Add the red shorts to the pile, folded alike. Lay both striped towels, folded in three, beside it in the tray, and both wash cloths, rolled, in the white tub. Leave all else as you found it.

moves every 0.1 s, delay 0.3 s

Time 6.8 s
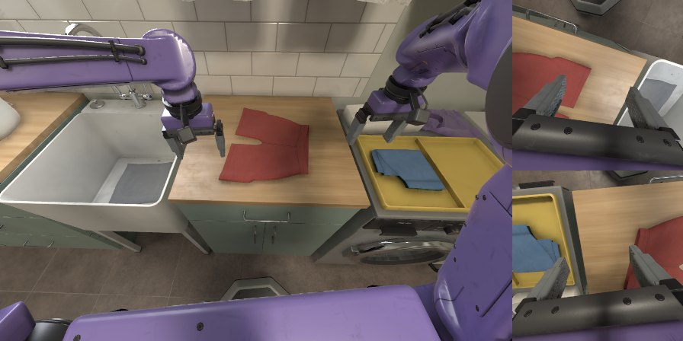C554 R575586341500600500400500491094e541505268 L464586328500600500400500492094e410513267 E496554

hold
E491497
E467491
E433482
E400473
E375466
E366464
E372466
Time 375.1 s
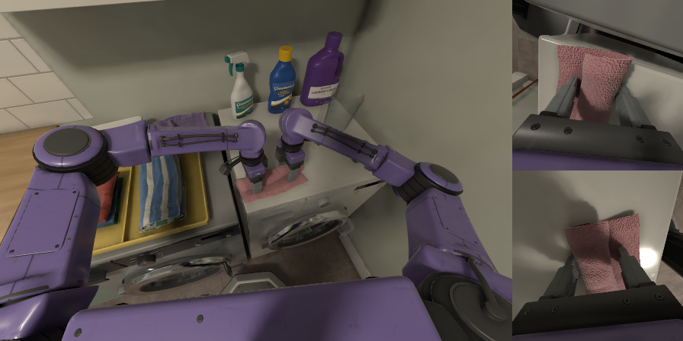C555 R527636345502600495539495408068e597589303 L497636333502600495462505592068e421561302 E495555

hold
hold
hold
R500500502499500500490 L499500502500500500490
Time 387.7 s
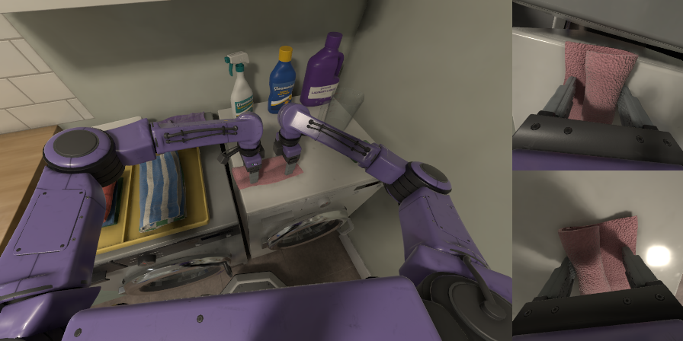C555 R525637354500600501534501406067e593590305 L494636344500600501466499594058e423562303 E495555

R501499496505500502497 L501499496506500502497
R501499497506500502500 L501499496507500503500
R501498497507500503497 L501498497508500503497
R501498498508500503500 L501498497509500503500
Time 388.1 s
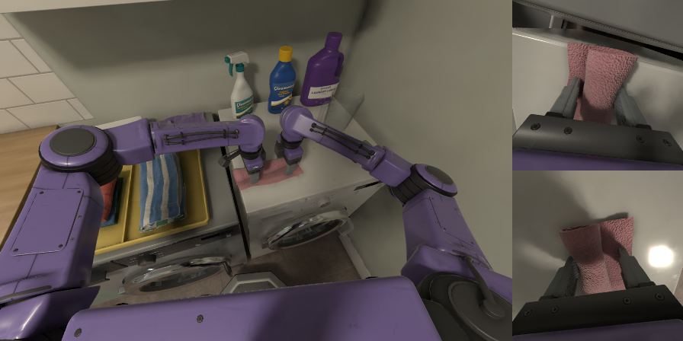C555 R526636353498600505534506406059e596590303 L494636343498600506466494594051e423561303 E495555

R501498498509500503497 L501498497510500503497
R501498498509500503500 L501498497510500504500
R501498497508500503497e511506489 L501498498510500504497
R502498497508500503500 L501498497510500504500
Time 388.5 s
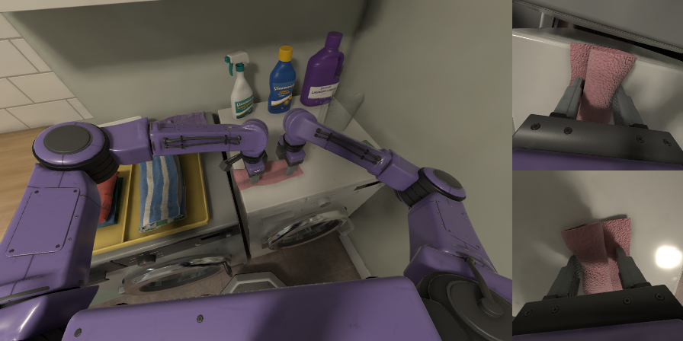C555 R526635352495599512534513407052e600591300 L495635342495599514466485593044e423558302 E495555

R501498497508500503497 L501499498510500503500e505495500
R501499498507500502500 L501499497508500503500
R500499498506500502500 L501499498506500503500
L500500499504500502500
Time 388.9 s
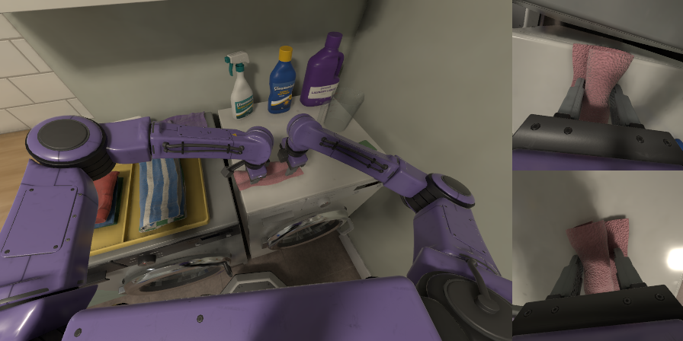C555 R526635351492597523533525409046e603593297 L495635341491596527467471590041e424555302 E495555

hold
L500501500
R500500500500500500503
hold
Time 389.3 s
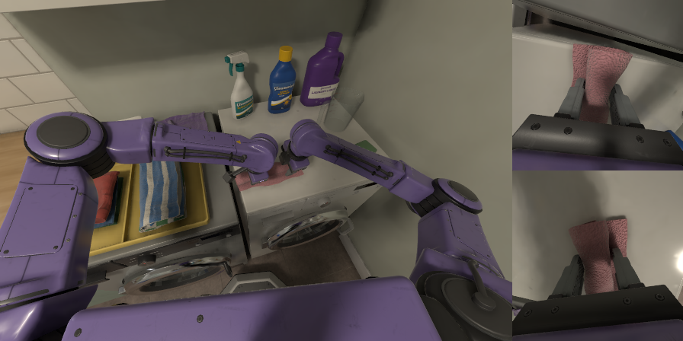C555 R526634350490595528533530410046e605593295 L495634340488594532468466588041e425554302 E495555

hold
hold
hold
hold
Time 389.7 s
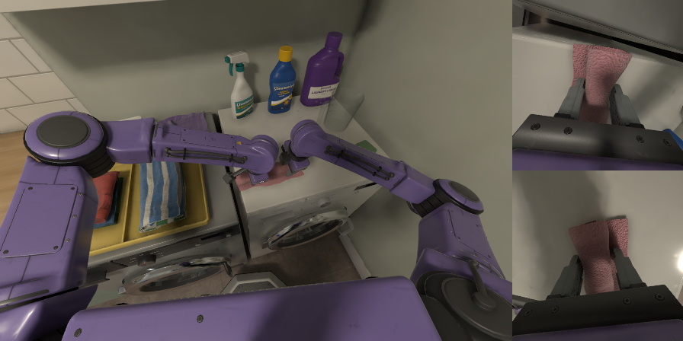C555 R526634350490595528533530410049e605593295 L495634340488594533468465588041e425554302 E495555

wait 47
R500501500502500501497 L500501499501500500497
R501500499503500501490 L500501499503500501494
R501500498506500502500 L501500498505500502500
R502499497507500503497 L501499498507500503497
R502500497508500503500 L501499497508500503500
R502500496509500503497 L501499497509500503497
R501500496509500503500 L501500497509500503500
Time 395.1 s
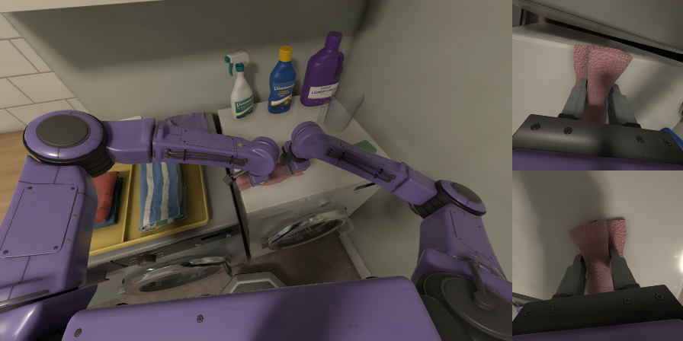C555 R527634350488594533532535412036e607593293 L495634340487592537468461586032e427552302 E495555

R501499496510500504496 L501499497509500503497
R501499497510500504500 L501500497509500503500
R501500497510500504497 L501500498509500503500e511496500
R501500497508500503500e509504487 L501500498508500503500
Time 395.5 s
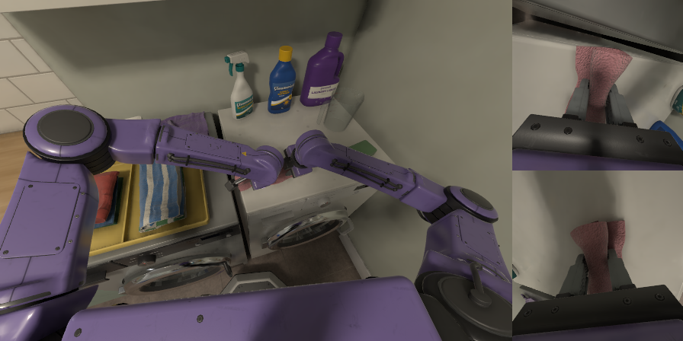C555 R527634348485590541531544416029e611594289 L496634339484588545470452582026e430550301 E495555

R501500497507500502500 L501500498506500503500
L500500499504500502500
hold
L500501500
